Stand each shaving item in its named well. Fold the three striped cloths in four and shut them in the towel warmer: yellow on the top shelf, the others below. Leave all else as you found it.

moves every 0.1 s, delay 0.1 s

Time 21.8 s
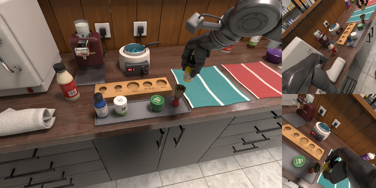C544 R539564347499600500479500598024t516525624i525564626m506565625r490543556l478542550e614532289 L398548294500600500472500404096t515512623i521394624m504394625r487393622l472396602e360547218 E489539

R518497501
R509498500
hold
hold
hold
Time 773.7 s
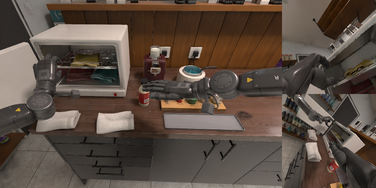C539 R518595348470594517418466547030t556604574i527643597m504653602r482644597l460623585e607524287 L406574385478536591509593465033t514474624i521425625m504428626r490457556l478458551e368571273 E500539

Lt549451471i505446481m500441492r496471561l497490543
Lt525443458i504459478m500441478r490414549l486448549
Lt496449460i502478484m501463480r492397508l479417518
Lt488470476i501491492r497429480l483435493
Lt492490492i500500499r501478487l493472485
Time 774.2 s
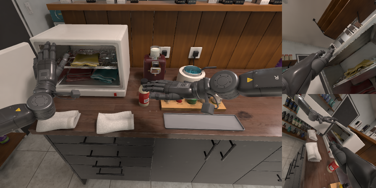C539 R518595348470594517418466547030t556604574i527643597m504653602r482644597l460623585e607524287 L406574385478536591509593465029t565402577i526362603m504354609r481369610l462395600e368571273 E500539

Lt498499500i499517510m500509506r501498498
Lt502503503i498539511m500532513r502519511l501508505
Lt502504504i498546503m500550507r503543511l506526509
Lt504505503i498537493m500545497r504553502l509539504
Lt504504502i499518494m500527493r502539494l507533497
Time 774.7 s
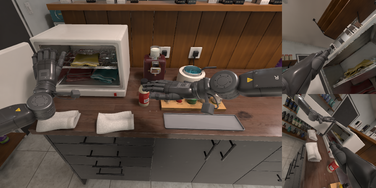C539 R518595348470594517418466547030t556604574i527643597m504653602r482644597l460623585e607524287 L406574385478536591509593465000t561401577i524407611m504396619r485392614l463402599e368571273 E500539

Lr501518493l504521492
Lt501502501i500503498m500506497r500506497
Lt500501501
L503500501499501500500
L506502503497502500500
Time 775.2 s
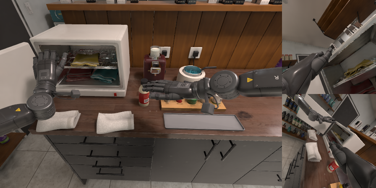C539 R518595348470594517418466547030t556604574i527643597m504653602r482644597l460623585e607524287 L406574385478536591509593465000t564404579i523419605m505415611r487421606l469431591e368571273 E500539

L510505506495504499500
L513507509493505499500
L515509512492506499500
L517511514491507499500
L518512516490508499500
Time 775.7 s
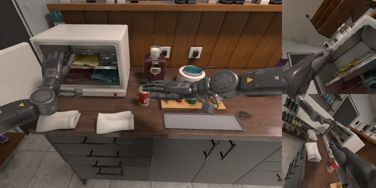C539 R518595348470594517418466547030t556604574i527643597m504653602r482644597l460623585e607524287 L412578390486546588507589454000t564405580i523420605m504416611r487421606l468431591e369571276 E500539

L518511519490508499500e508494515
L516507524492507499500
L512504531494505499500
L509502535496504499500
L508501536498503500500
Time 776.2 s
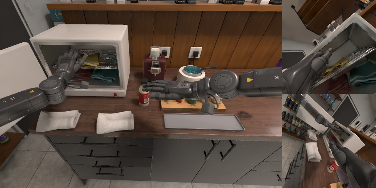C539 R518595348470594517418466547030t556604574i527643597m504653602r482644597l460623585e607524287 L420583403497559581502581441000t564405580i523420605m504416611r487421606l468431591e375570284 E500539

L508501536498503500500e522498525
L508500536498503500500e524496525
L506501533498502500500e524496523
L505505526499501500500
L503508518
